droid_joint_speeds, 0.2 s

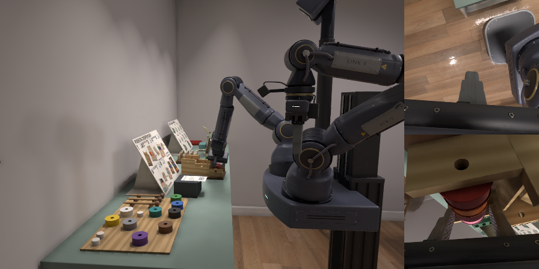R joints 2 46 -36 113 -101 32 -11, 379 -525 58, 4 -71 -70, 99 -9 14, 56. L joints -22 -44 -21 122 -35 100 -19, 152 363 322, 0 0 -100, -34 -94 0, 0. Torso joints 541. Base. Camera 325 1040 444, 9 -99 -13, -100 -9 0

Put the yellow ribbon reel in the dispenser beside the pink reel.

[-0.30, -0.54, -0.08, 0.19, 0.52, 0.13, -0.68, 0.49, 0.00, 0.00, 0.00, 0.00, 0.00, 0.00, 0.00, 1.00, 0.000, 0.000, 0.000, 0.00]
